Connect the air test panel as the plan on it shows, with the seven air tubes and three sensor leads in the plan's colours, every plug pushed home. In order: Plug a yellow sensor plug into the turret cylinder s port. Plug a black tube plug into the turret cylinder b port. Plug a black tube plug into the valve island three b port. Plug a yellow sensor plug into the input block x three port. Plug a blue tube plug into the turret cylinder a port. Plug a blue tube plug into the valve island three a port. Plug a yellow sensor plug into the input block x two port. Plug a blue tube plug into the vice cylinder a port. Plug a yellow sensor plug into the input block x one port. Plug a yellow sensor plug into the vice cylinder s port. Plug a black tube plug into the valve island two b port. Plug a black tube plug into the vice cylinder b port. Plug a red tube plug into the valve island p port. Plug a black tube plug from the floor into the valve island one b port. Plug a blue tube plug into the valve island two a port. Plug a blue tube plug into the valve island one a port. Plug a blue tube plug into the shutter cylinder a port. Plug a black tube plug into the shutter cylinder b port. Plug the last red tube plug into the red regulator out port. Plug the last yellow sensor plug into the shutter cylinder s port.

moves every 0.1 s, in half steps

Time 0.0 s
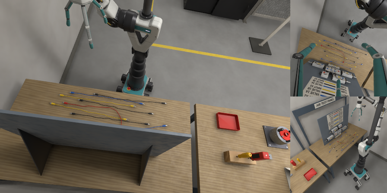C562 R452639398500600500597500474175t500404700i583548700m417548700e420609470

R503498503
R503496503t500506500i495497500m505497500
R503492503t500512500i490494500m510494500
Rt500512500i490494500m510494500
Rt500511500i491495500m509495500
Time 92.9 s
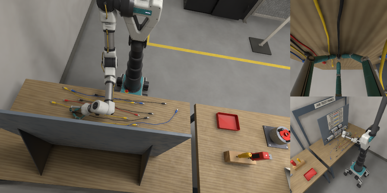C562 R408786353428568513452464420023t500483699i516509699m483510699e468741434

Rt500495501
hold
hold
Rt500495502
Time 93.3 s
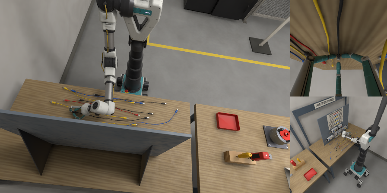C562 R408786353428568513452464420024t500482699i516509699m483510699e468741434

Rt500513498i483491494m503498500
hold
hold
Rt500505499i495490496
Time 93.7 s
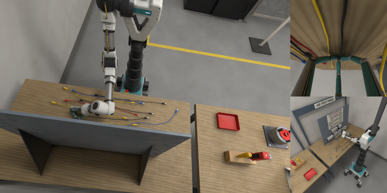C562 R408787353428568513452464420012t500489699i506510696m486508699e468741434

Rt500504500i499489498
Ri500489498
Rt500505499i500490499
hold
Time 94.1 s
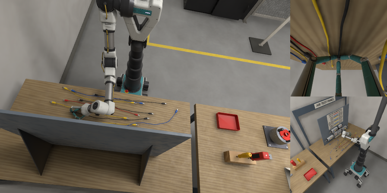C562 R408787353428568513452464420014t500489699i510508697m486508699e468741434

Ri496491497
Ri495491497
hold
Ri496491498
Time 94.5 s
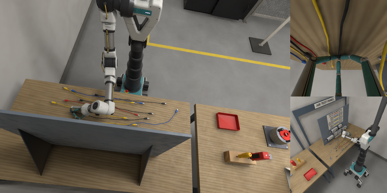C562 R408787353428568513452464420014t500489699i510508697m486508699e468741434

Rt500504499
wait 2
R501500502
R501494502t500503499
R501478502500496500500i497491497
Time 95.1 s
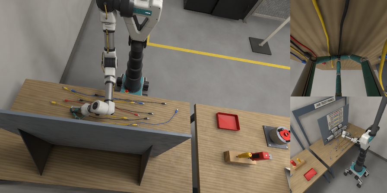C562 R408787353428568513452464420014t500488700i511507697m486508699e468741434

R502456501500492500500
R508432498500480500500
R511418495500468500500
R513412494500458500500
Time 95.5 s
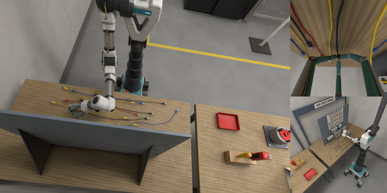C562 R409776352428569503462464415015t500487700i512505697m486508699e467742437

R514410492501454502500
R518414489501454502500
R523420485501454502500
R528430482500454500500e472508525
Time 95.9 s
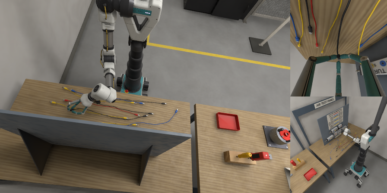C562 R412762348429569483487464408015t500487700i512505697m486508699e464745444

R531438479498454501500
R533450478498454501500
R534460480501454502500t500506498
R532468482500452500500t500507498
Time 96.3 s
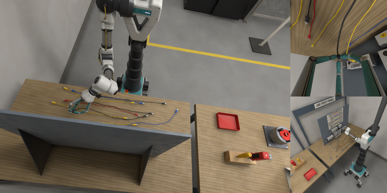C562 R418754343437568464513464408015t500487700i512505697m486508699e460746448

R531476485500452500500t500509498
R528484488500452500500t500509498
R528490488498454501500i494493497
R526496488500454500500t500505499i497497498
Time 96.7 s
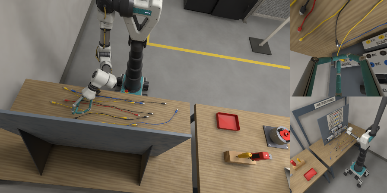C562 R423751339449568447539464415007t500495698i509500695m486508699e454747454

R526498488500454500500i498498499
R524500489500452500500
R523502485500454500500
R519504478498456499500
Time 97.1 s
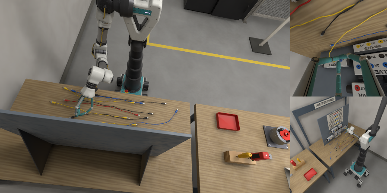C562 R428752336465569436560464429006t500497698i509501695m486508699e446747460

R518506470498458499500
R515510458499460498500
R513512451500462500500
R509516445500464500500
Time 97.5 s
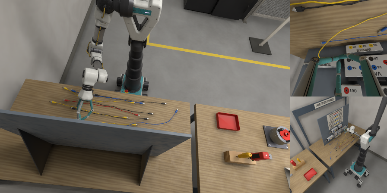C562 R431754328482568429575464445006t500497698i509501695m486508699e437745460

R507516446500468500500
R506514455500476500500
R503508468500482500500
R505504482
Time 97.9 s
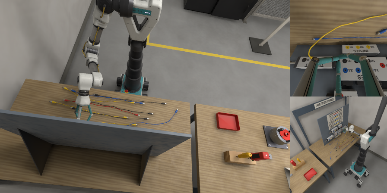C562 R432757320492569428582464456006t500497698i509501695m486508699e431742456

hold
R504498499
hold
hold
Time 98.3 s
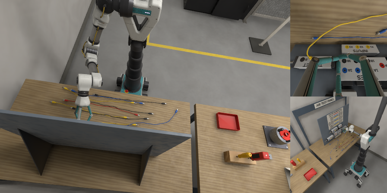C562 R433757319493569428583464457006t500497698i509501695m486508699e430742455

hold
hold
hold
hold
hold
